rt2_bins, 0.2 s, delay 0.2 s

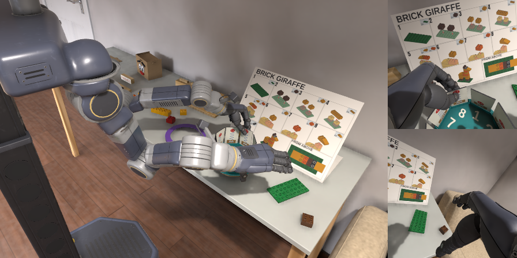R 399 -470 198, 49 -4 -87, 77 -45 45, 96, tips 15 -12 123, 21 106 124, 4 106 125, -13 107 122, -28 104 102. L 577 -248 121, 19 -44 -88, -97 -22 -9, 0, tips 15 -39 124, 24 -51 126, 7 -52 125, -10 -42 56, -22 -42 51. Camera -80 -779 710, 50 64 -58, 79 -61 1

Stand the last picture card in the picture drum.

0 128 128 128 128 128 128 0 128 128 128 128 128 128 128 128 128 128 128 128 128 128 128 124 134 129 128 126 153 255 128 128 128 128 128 128 128 128 128 128 128 128 128 128 128
